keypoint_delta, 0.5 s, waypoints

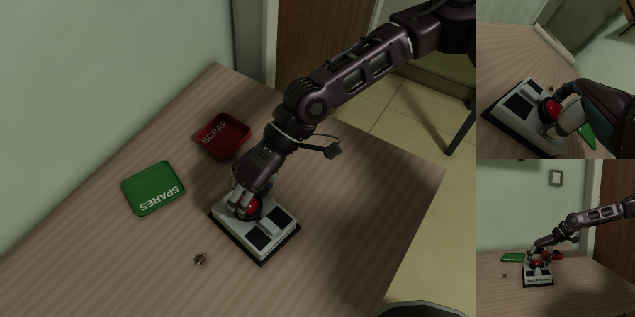R -2 609 334, -18 98 -12, -71 -21 -67, 51, tips 12 7 105, 20 71 105, 6 71 104, -9 34 55, -18 32 50. Base. Camera 664, -4 82 57, 100 4 0

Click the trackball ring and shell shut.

R509492496515505514482494483t500490500i500511500m499513501r500501500l500500500 B500500500
